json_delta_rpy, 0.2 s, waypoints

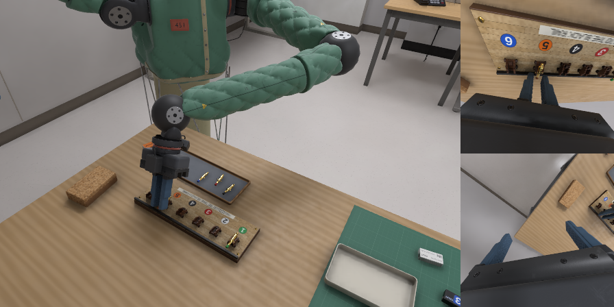R 691 -568 297, 0 0 -100, 0 100 0, 110. L 808 -248 38, 45 -30 -84, 77 61 20, 16. Camera 1333 -269 602, -73 27 -63, 32 95 3

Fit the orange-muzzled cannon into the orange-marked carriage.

{"right": {"position": {"x": 0.0, "y": 0.1, "z": 0.1}, "rotation": {"roll": 0.0, "pitch": -0.1, "yaw": 0.0}}, "left": {"position": {"x": -3.8, "y": 1.9, "z": 6.6}, "rotation": {"roll": -0.1, "pitch": -0.1, "yaw": 0.0}}}
